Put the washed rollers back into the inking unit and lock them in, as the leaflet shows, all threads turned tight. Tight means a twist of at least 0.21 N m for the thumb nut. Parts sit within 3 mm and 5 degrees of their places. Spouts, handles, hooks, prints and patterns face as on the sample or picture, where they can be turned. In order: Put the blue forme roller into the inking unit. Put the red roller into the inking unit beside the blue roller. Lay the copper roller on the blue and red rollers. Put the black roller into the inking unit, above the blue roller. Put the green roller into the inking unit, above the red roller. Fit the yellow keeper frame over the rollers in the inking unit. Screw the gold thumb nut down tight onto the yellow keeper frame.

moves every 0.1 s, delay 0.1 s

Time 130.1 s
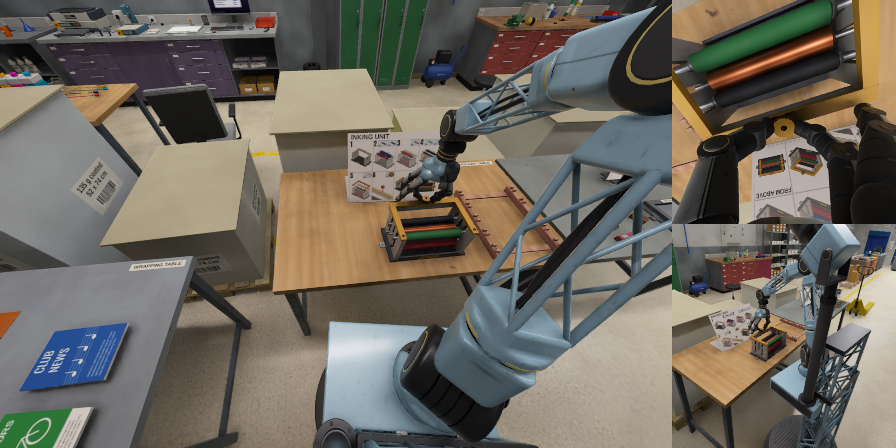C552 R585650400498600501406498534021t500476676i530598675m500521678r470599674e582514304 E503552

R498499499500546500500
R498499499500545500500
R498499499500545500500
R498499499500544500500
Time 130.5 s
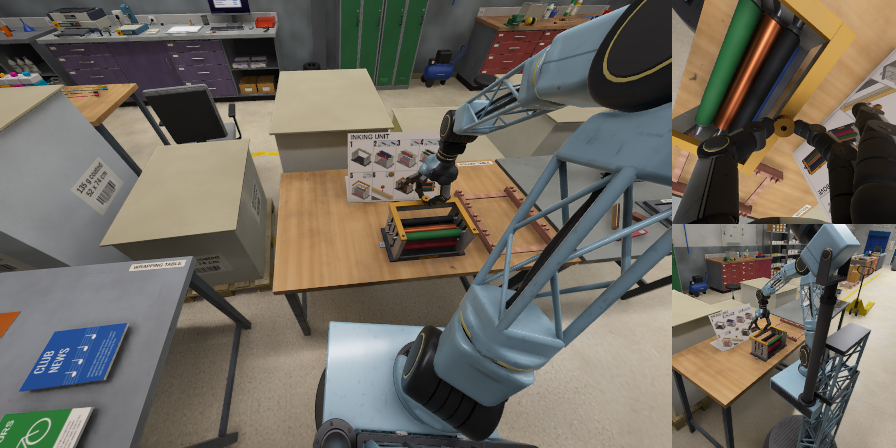C552 R585650400499600502447498585021t500477675i530597676m500521678r470595676e577512305 E503552

R498499500500544500500
R498499500501544500500
R498499500501544500500
R498499500500544500500
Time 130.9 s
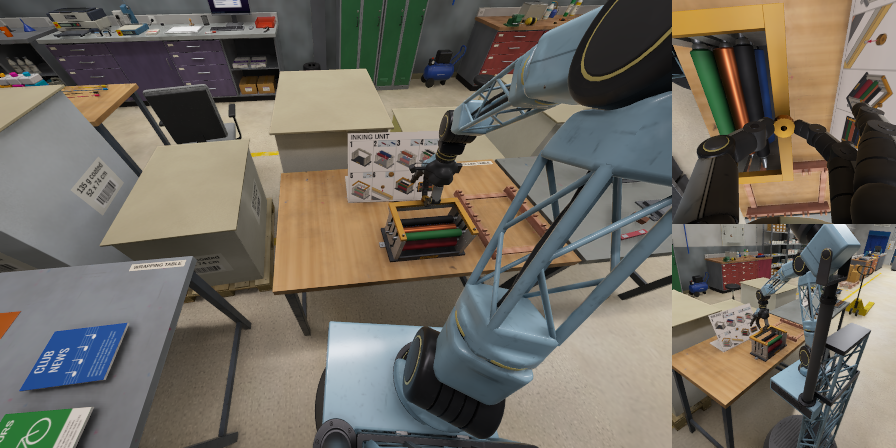C552 R585650400500600502509498600021t500477675i530597676m500521678r470595676e572512306 E503552

R498499500500544501500
R498499500500544501500
R498499500500544500500
R498499500500544500500
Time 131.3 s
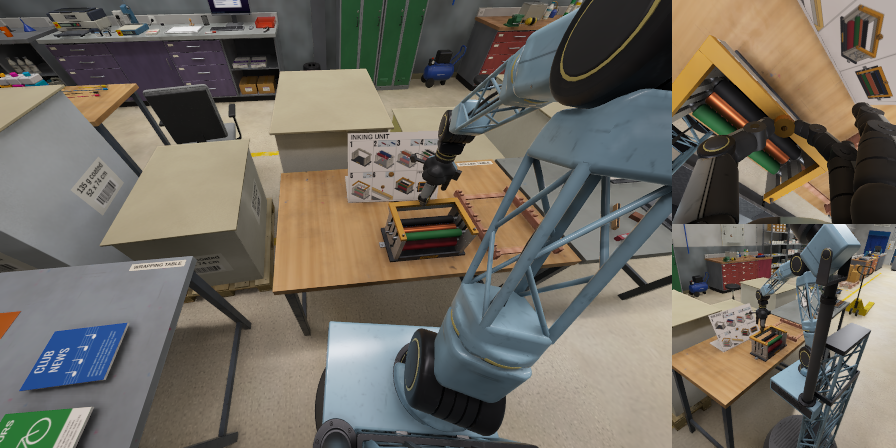C552 R585650400501600501567498574021t500477675i530597676m500521678r470595676e567512307 E503552

R499499500500544500500
R499499500500544500500
R499499500500544500500e494500502
R499499500500545500500t500528487i500499500r500499500
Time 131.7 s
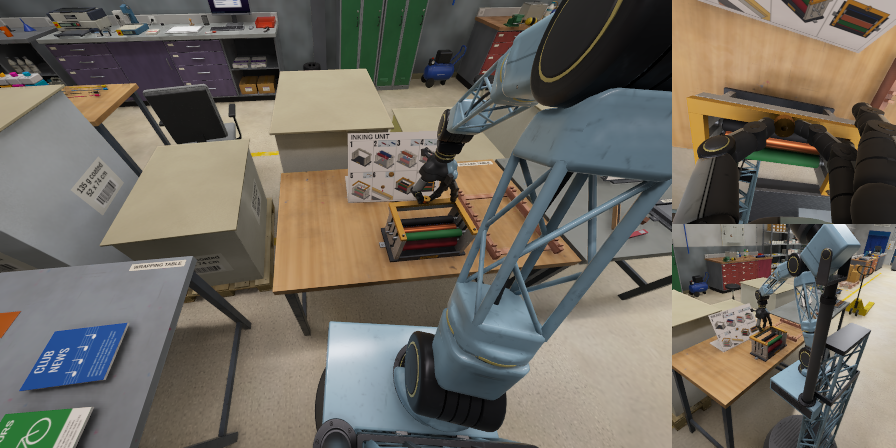C552 R585650400502600500598498518021t500477675i530597676m500521678r470595676e563512308 E503552

R499499500500546500500
R499499500500546500500
R499499500500546501500i500498500m500458477
R499499500500545501500
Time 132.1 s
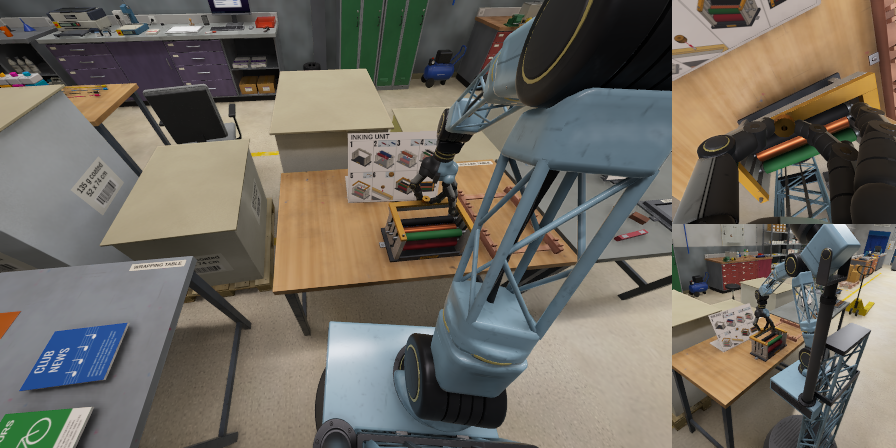C552 R585650400502600499589498454021t500477675i530596676m500521678r470594676e560512309 E503552

R499499500500545500500
R499499499500546500500
R500499499500546500500
R500499499500543500500
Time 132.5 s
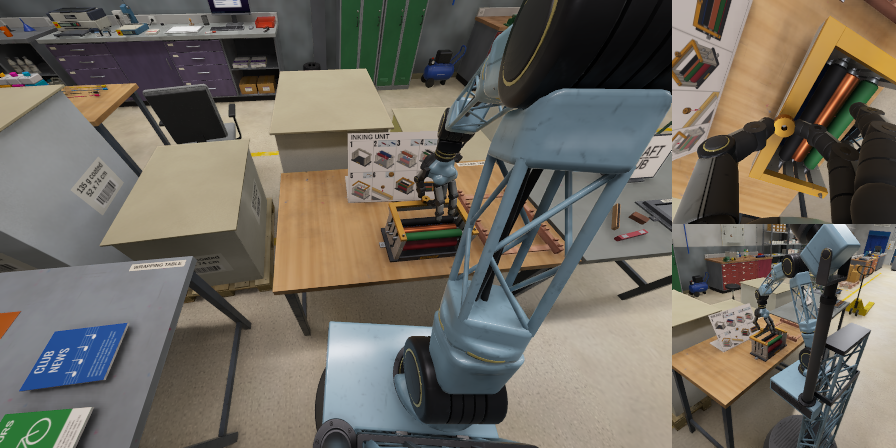C552 R585650400501600498541498409021t500477675i530594676m500521678r470594676e556513311 E503552

R500499499500531500500
R499499499500520500500
R499499499500514500500
R499499499500513500500
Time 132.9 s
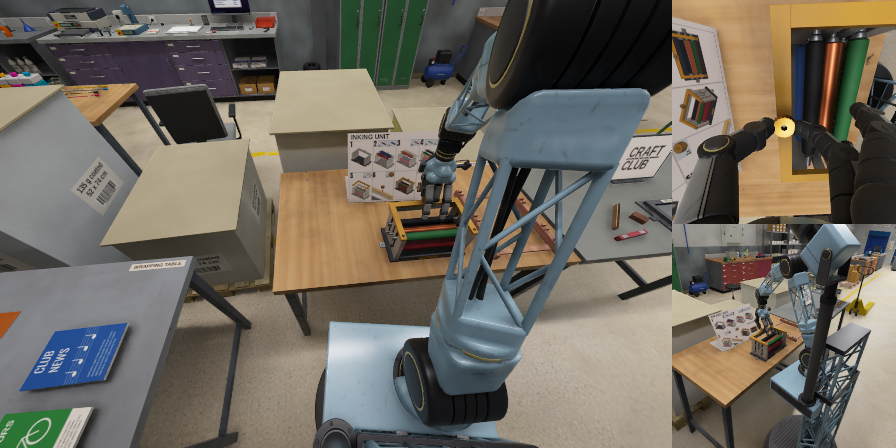C552 R584650400500600498500498400021t500477675i530594676m500521678r470594676e553513312 E503552

R499499499500512500500
R499499499500512500500
R499500498500512500500
R499500498500513501500e490501502
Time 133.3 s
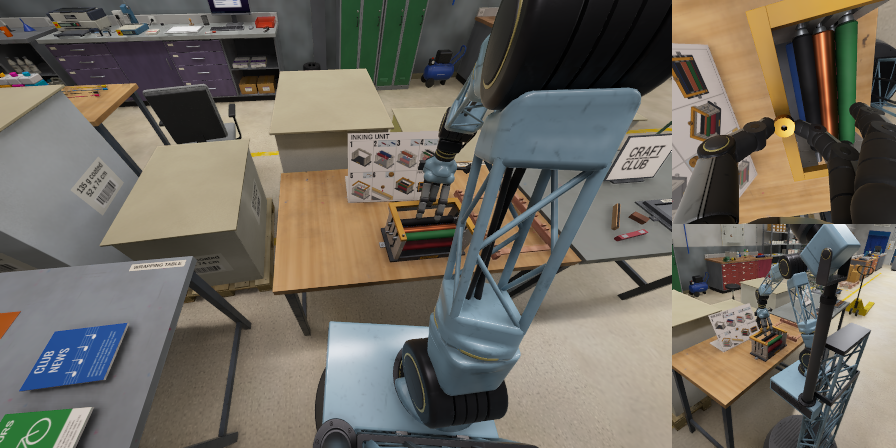C552 R585650400500600498481498402021t500477675i530594676m500521678r470594676e552513312 E503552

R499500498500509501500
hold
R499499498500500500500
hold
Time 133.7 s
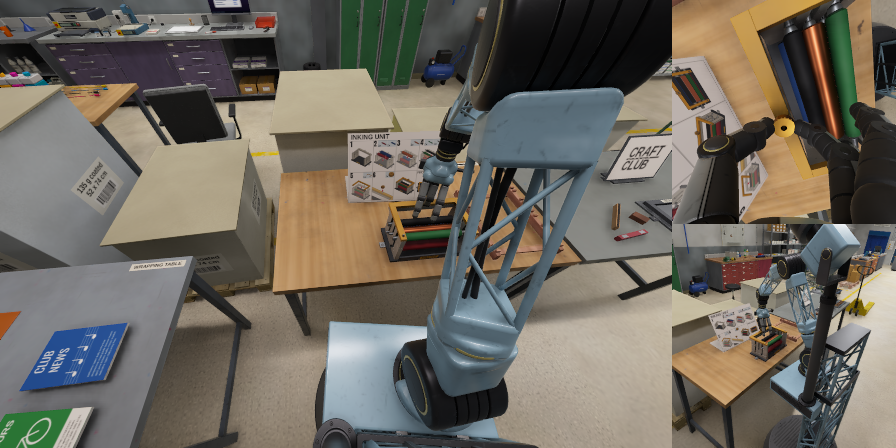C552 R584650400499600498471498404021t500477675i530594676m500521678r470594676e549514313 E503552

R500500500500500500500
hold
hold
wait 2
R499499499500498500500t500515495m500477491
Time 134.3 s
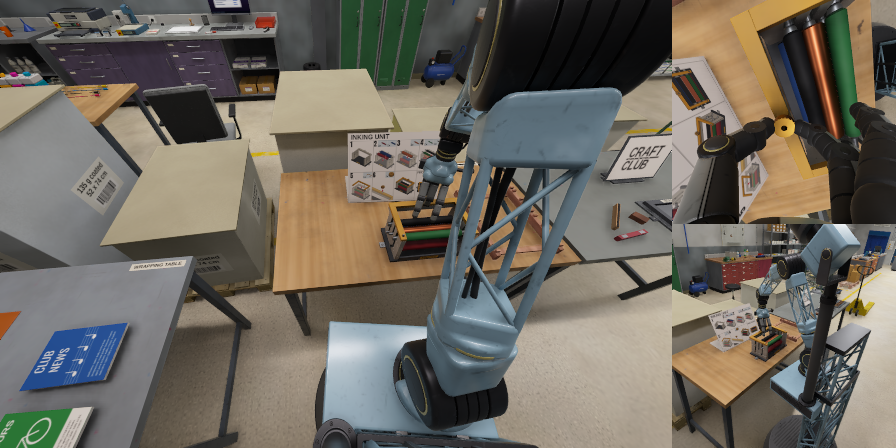C552 R585650400499600498470498404021t500477675i530594676m500521678r470594676e549514313 E503552

R499499498500497500500t500501500m500499500
R499500498500497500500t500499500m500501500
R499500499500496500500
R499500499500494500500t500501499m500501500
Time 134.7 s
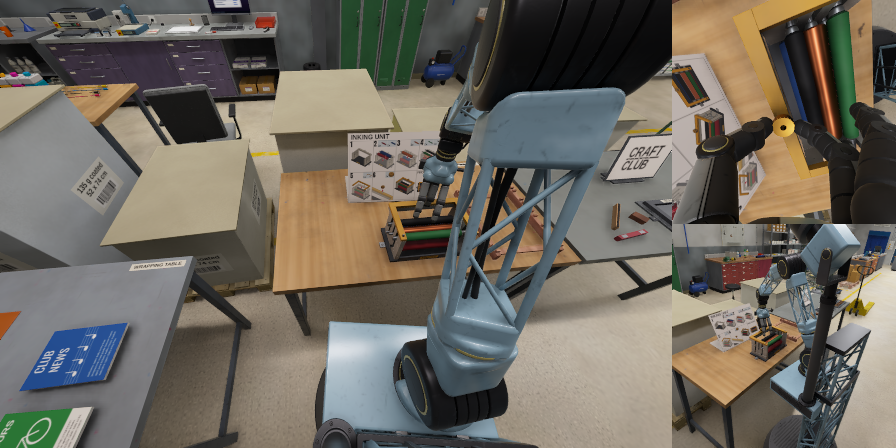C552 R585650400499600498474498403025t500474676i530594676m500522678r470594676e549514313 E503552

R499500499500490500500t500500499i500502499m500501500r500502499
R500500499500481500500t500497499i500504498m500505500r500504498
R500500500500471500500t500494500i500514493m500506500r500515492
R501500500500462499500t500494500i500522488r500520488
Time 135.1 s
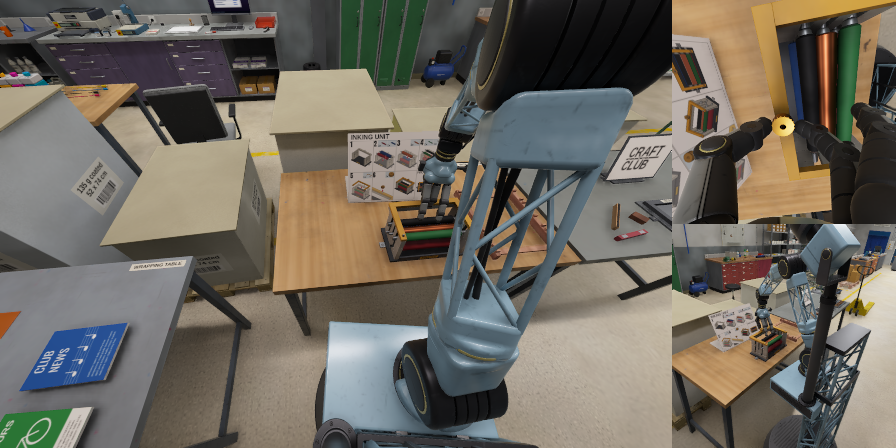C552 R584650400500600498495498400030t500472676i530597675m500525678r470597675e550514312 E503552

R500500500500456499500t500496500i500520488r500520488
R500499500500453500500t500499500i500515490r500516489
R500499500500453500500t500501500i500509493r500510492
R500499500500453500500i500506495r500505495
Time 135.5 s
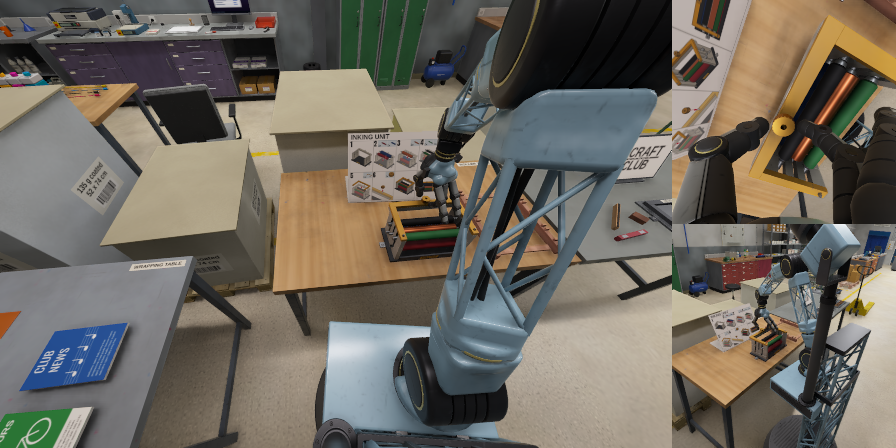C552 R584650400501600498556498417038t500467676i530620661m500529678r470620661e554513311 E503552

R500500500500454500500i500503497r500503497
R500500501500455500500
R500500500500455500500i500503497
R499499500500455500500
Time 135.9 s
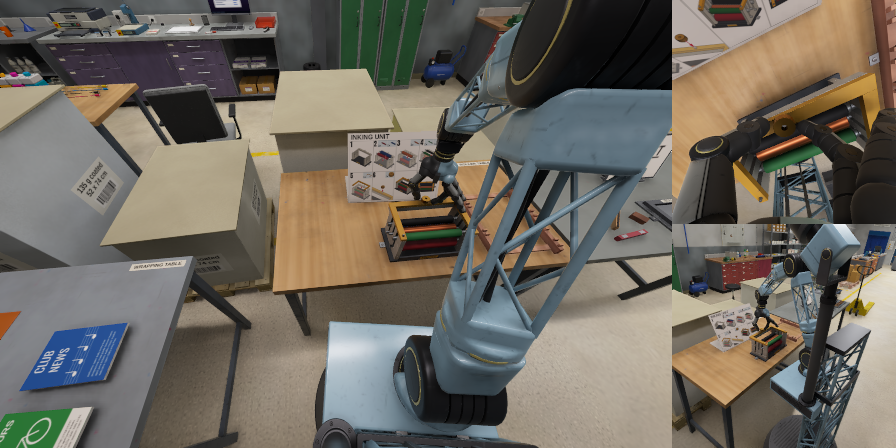C552 R584650400502600499595498470037t500469676i530621660m500529678r470624657e557512310 E503552

R500500500500455500500r500501500
R500500500500455500500
R500500499500455500500
R500499499500456500500
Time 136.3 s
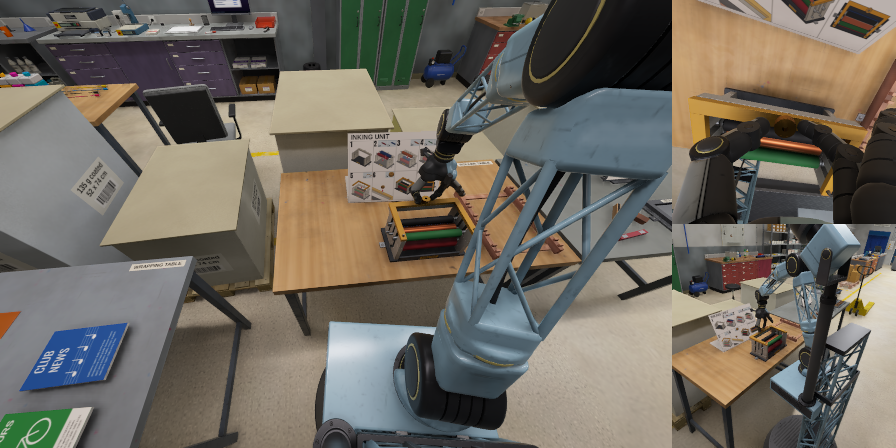C552 R584650400502600501594498535037t500469676i530622659m500529678r470625657e561512308 E503552

R501500500500456500500
R501500500500455500500e513500496
R500500500500455500500
R500499499500455500500
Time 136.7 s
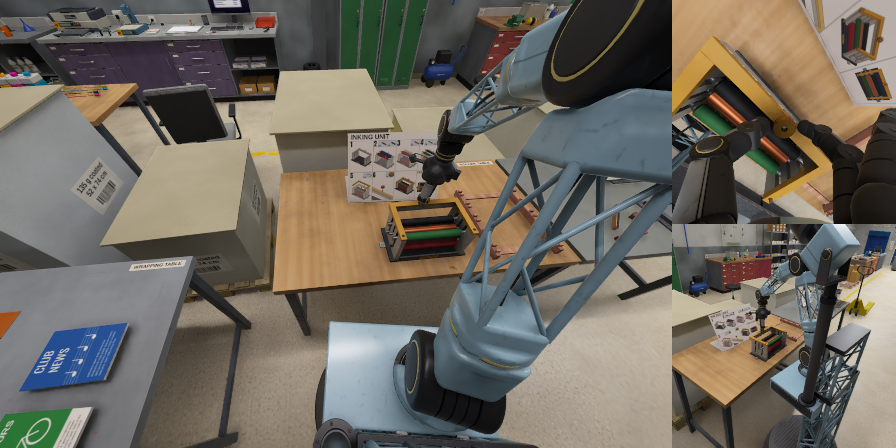C552 R584650400501600502553498585037t500469676i530622659m500529678r470625657e565512307 E503552

R500500500500455500500
R500500500500455500500
R500500500500455500500
R500500500500455499500
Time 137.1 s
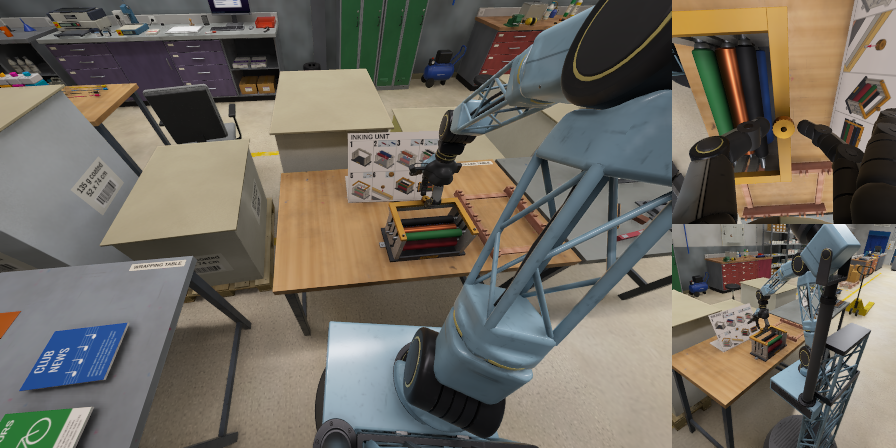C552 R584650400500600502490498599037t500469676i530622659m500529678r470625657e570512306 E503552

R500500500500455499500
R500500500499456500500
R501500500499456500500
R501500500500455500500
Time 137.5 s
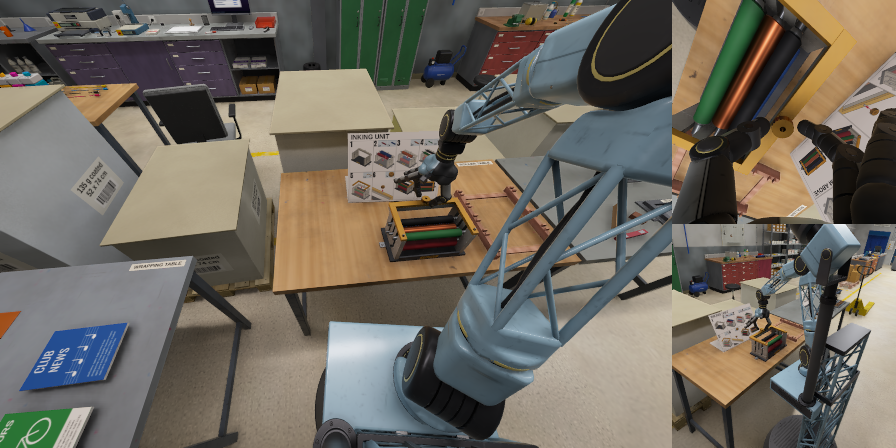C552 R584650400499600501432498573037t500469676i530622659m500529678r470625657e574512305 E503552

R500500500500455500500
R500500500500454500500e515502499
R500500500500454499500
R501500500500453499500
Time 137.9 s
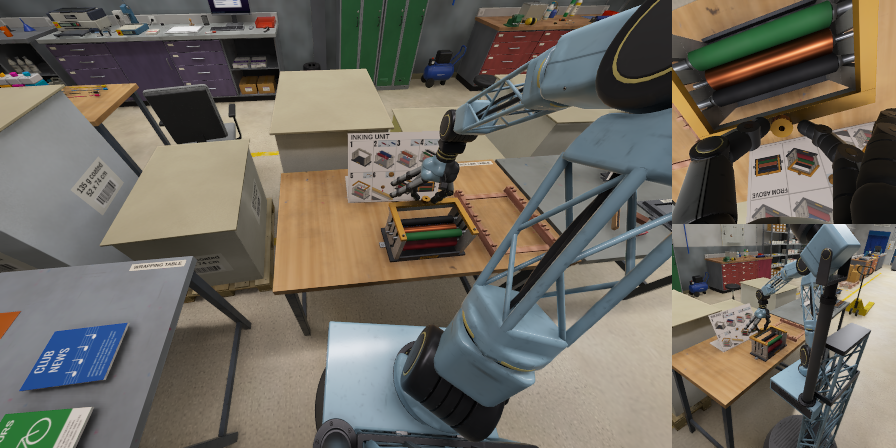C552 R584650400498600501401498515037t500469676i530622659m500529678r470625657e579513305 E503552

R500500500499453500500
R500500500499453500500
R500500500500453500500
R499499500500453500500
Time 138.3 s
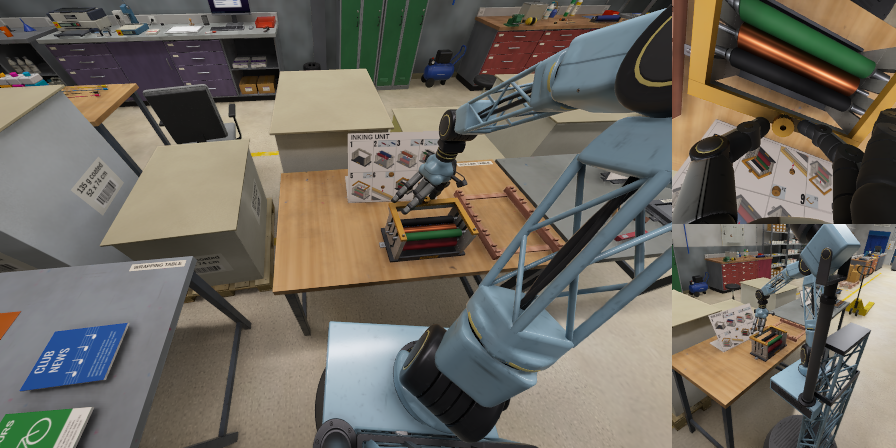C552 R584650400498600499414498449037t500469676i530622659m500529678r470625657e585514305 E503552

R500500500500453500500e519506498
R501500501500452499500
R501500500500460499500
R499500500500472500500
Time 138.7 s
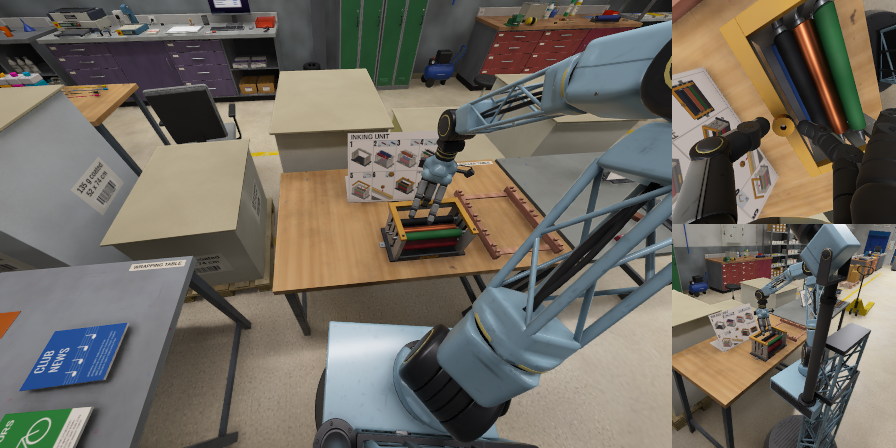C552 R584650400500600499467499406037t500469676i530622659m500529678r470625657e592516304 E503552

R500500500500479500500
R500500500500481500500
R500500500500482500500
R500500500499483500500e521508499
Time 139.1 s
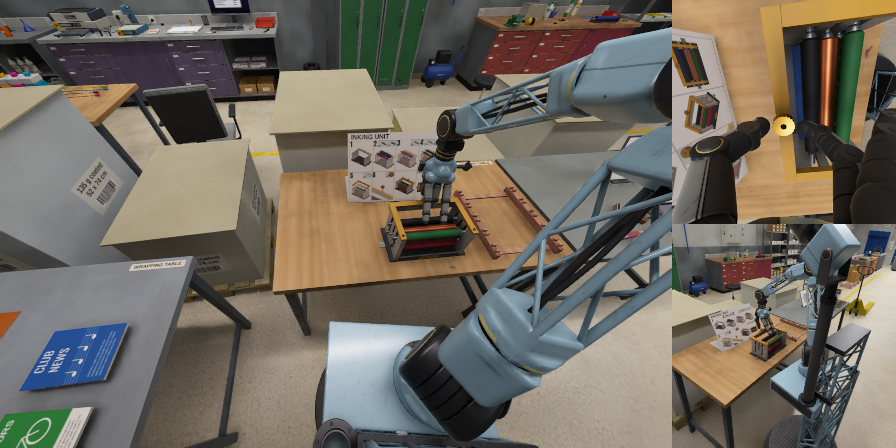C552 R584650400500600499498499400037t500469676i530622659m500529678r470625657e596518304 E503552

R500500500500489500500
Re512504499
hold
hold
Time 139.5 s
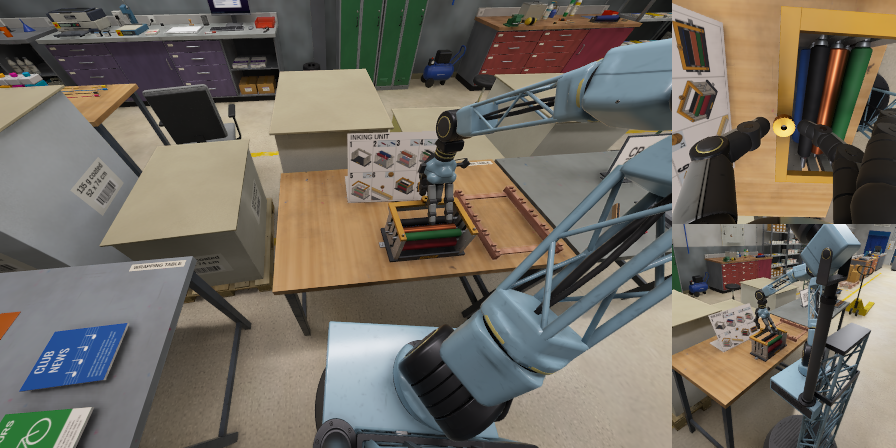C552 R584650400500600499511499401037t500469676i530622659m500529678r470625657e602520303 E503552

hold
hold
R500499500500501500500t500503500i500502498m500496500
R500499500500503500500t500507500m500492500e505503500
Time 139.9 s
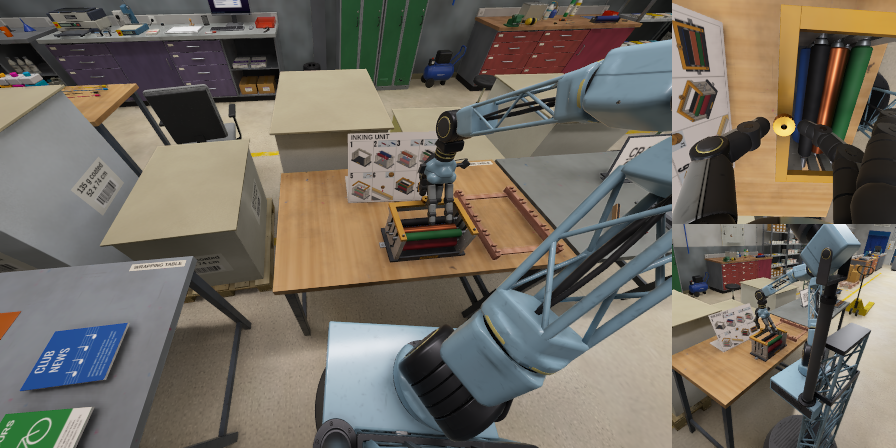C552 R584651400500600499511498401037t500469676i530622659m500529678r470625657e602520303 E503552

R500500500500504500500t500510500m500489500e509505499
R501500500500506500500t500510500m500494499e507504500
R500500500500512500500t500500499m500497499
R500501500500521500500t500510496i500501499m500480492r500496503
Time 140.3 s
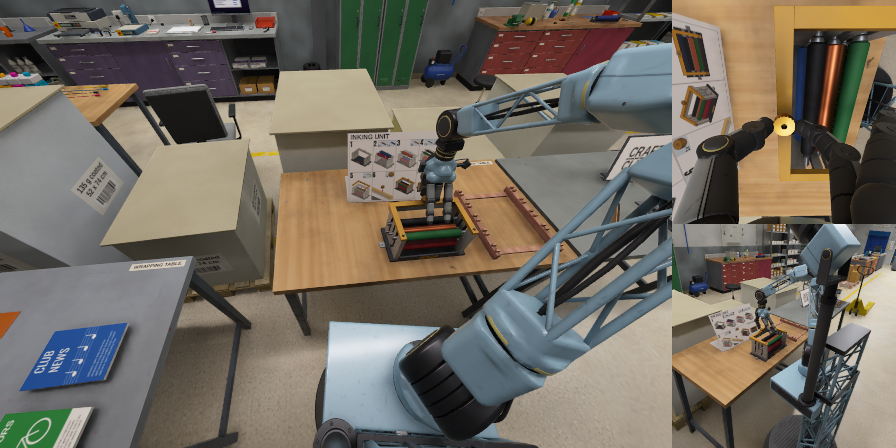C552 R584650400500600498503498400026t500475677i530621660m500524679r470625657e605521303 E503552

R500501499500534500500t500521490i500498502m500464482r500493506
R500500500500545500500t500530486i500494505m500455474r500493506
R500499500500550501500i500492506m500456475r500492506
R500499500501550501500i500492506r500492506
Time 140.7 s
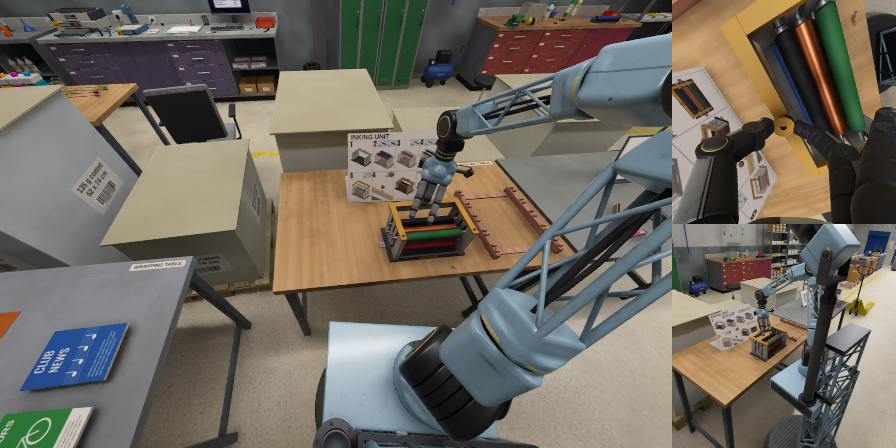C552 R584651400499600498452498412021t500476675i530618663m500520677r470618662e599519304 E503552

R500499499501549500500i500493505m500457476r500492506
R500498499500548500500i500493504r500492505
R500499499500548500500r500492505
R499499499500548500500i500495503r500492505
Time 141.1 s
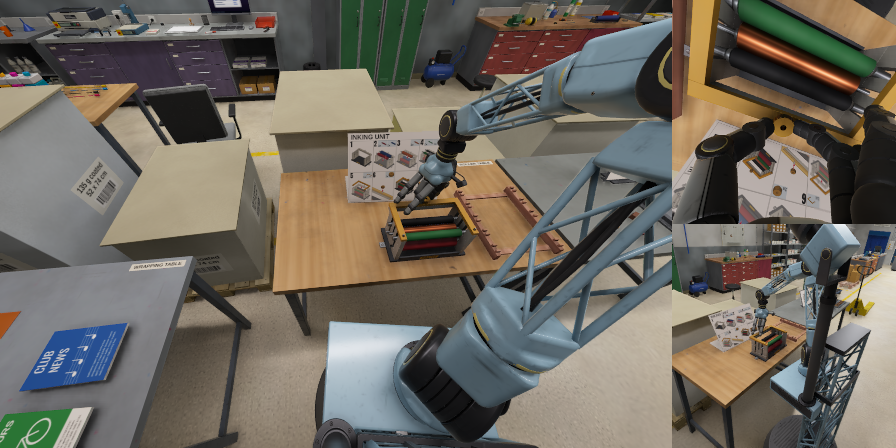C552 R585651400498600499406498465021t500476675i530608670m500520677r470608669e590516304 E503552

R499499499500547500500i500493504r500492505
R499499499500547501500
R499498499501547500500
R499499499500546500500
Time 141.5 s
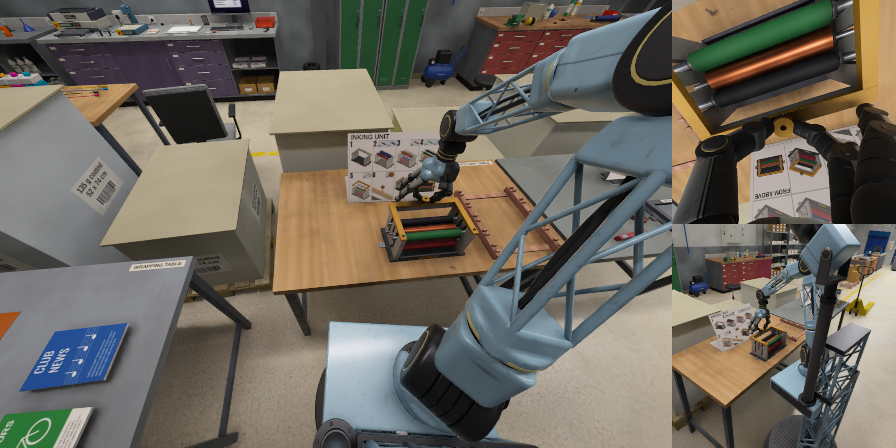C552 R585651400498600501406498534021t500476675i530601674m500520677r470600674e583514304 E503552

R499499499500545500500i500498501
R499499499500545500500
R498499499500545500500
R498499499500545501500
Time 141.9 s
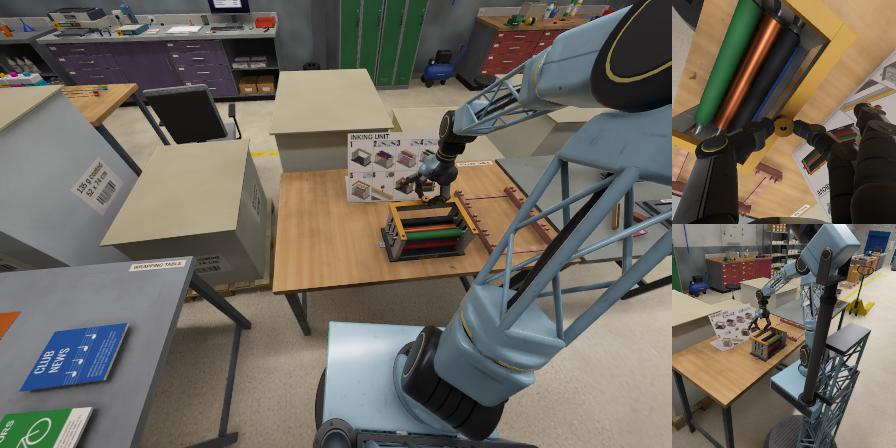C552 R585651400499600502447498585021t500476675i530599675m500520677r470599675e577513305 E503552

R498499499501545501500
R498499499500544500500
R498499499500544500500i500498500e492499501
R498499499500545500500
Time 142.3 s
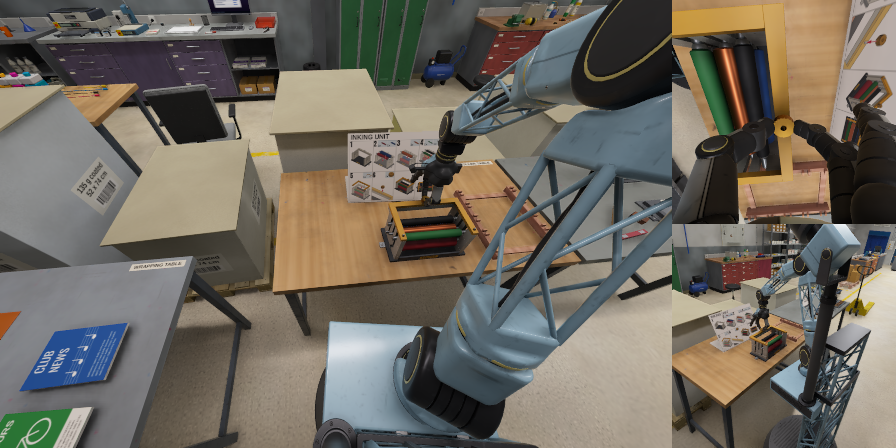C552 R585651400500600502509498600021t500476675i530599675m500520677r470599675e572512306 E503552

R498499499500545500500i500498501
R498499500500545500500i500498501
R498499500500545501500
R498499500500544501500
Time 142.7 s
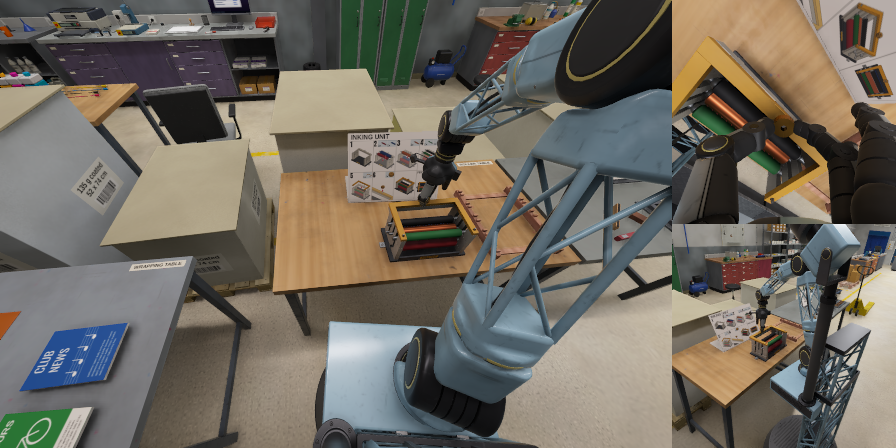C552 R585651400501600501568498573021t500476675i530596676m500521677r470599675e569512306 E503552

R498499500500544500500
R498499500500545500500
R498499500500545500500
R498499500500545500500
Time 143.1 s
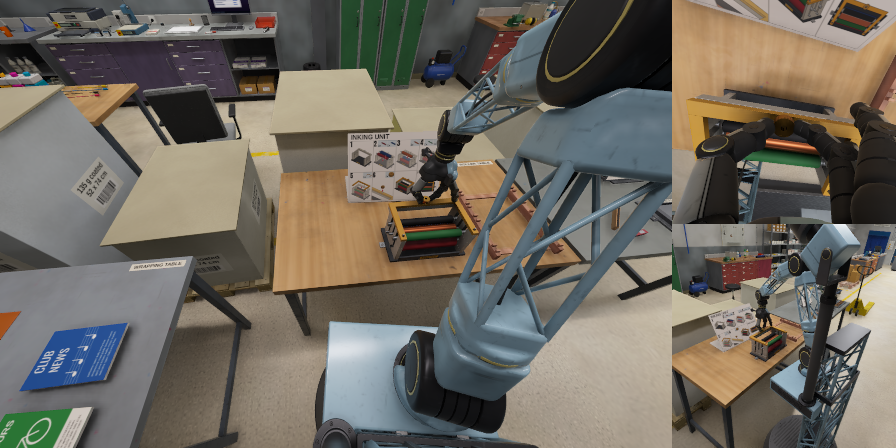C552 R585651400502600500599498516021t500477675i530595676m500521677r470599675e565512308 E503552

R498499500500543500500
R498499500500536500500
R499499500500529501500
R499499500500524501500
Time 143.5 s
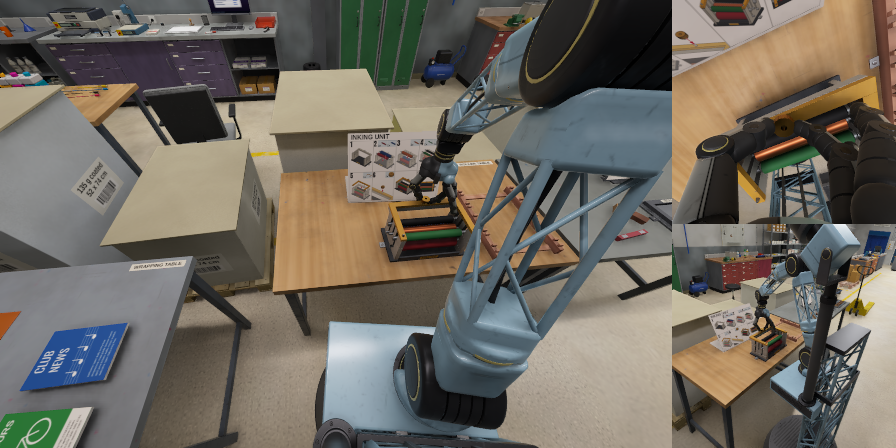C552 R585651400502600499591498460021t500477675i530595676m500521678r470599675e561512309 E503552

R499499500500523500500
R499499500500522500500
R499499500500522500500
R499499500500523500500
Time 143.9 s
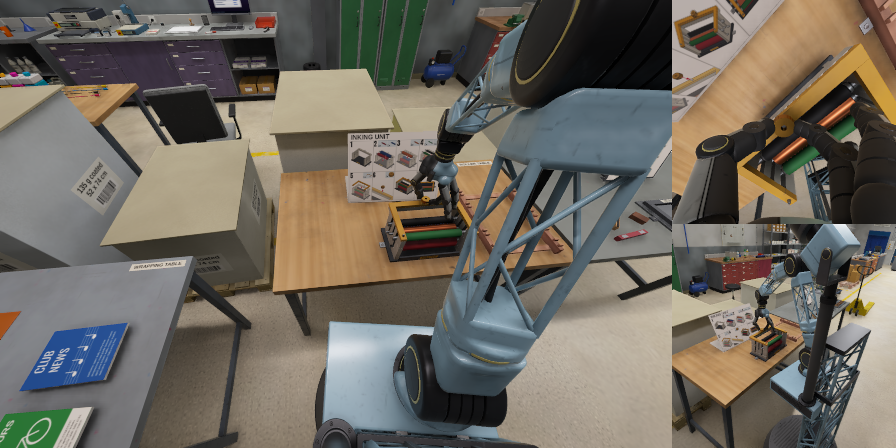C552 R585651400502600499573498431021t500477675i530595676m500521677r470599675e559512310 E503552

R499499500500523500500
R499499500500523501500
R499499500500523501500
R499499500500522500500
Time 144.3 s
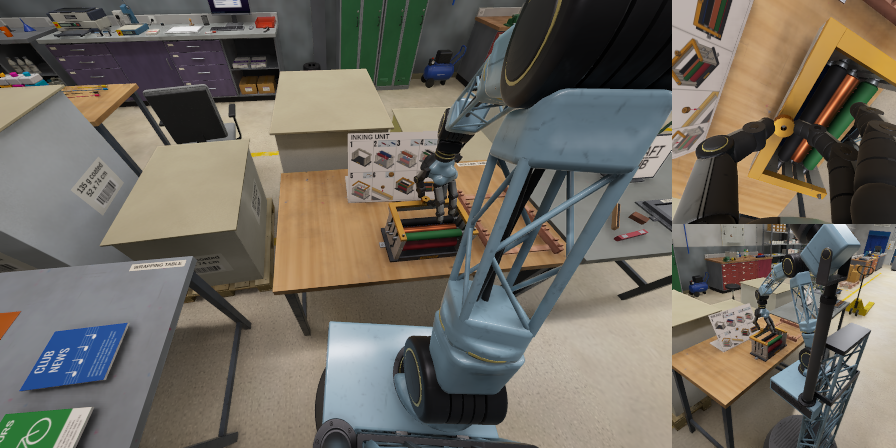C552 R585651400501600498546498411021t500477675i530595676m500521677r470599675e557513311 E503552

R499499499500522500500
R499499499500523500500
R499499499500523500500
R499499499500523500500
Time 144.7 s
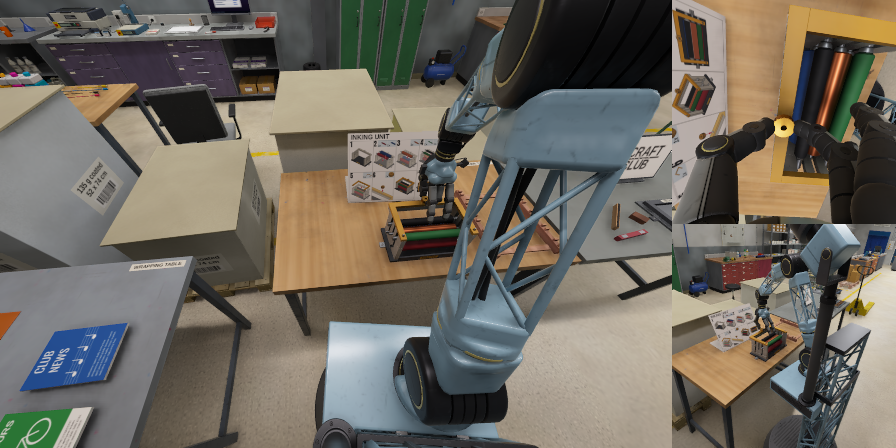C552 R585651400500600498514498401021t500476675i530595676m500520677r470599675e554513311 E503552

R499499499500522500500
R499499499500520500500
R499499499500517500500
R499500499500515501500e490501502
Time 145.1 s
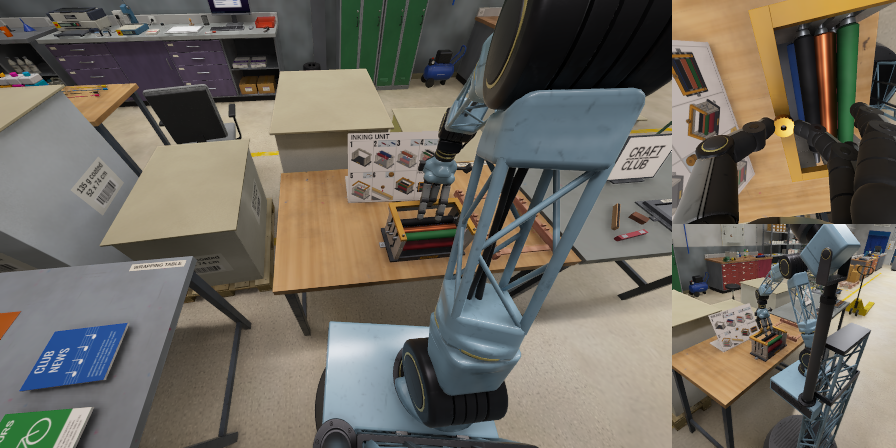C552 R585651400500600498483498401021t500476675i530595676m500520677r470599675e552513312 E503552

R499500499500509500500
hold
R499499499500500500500
hold
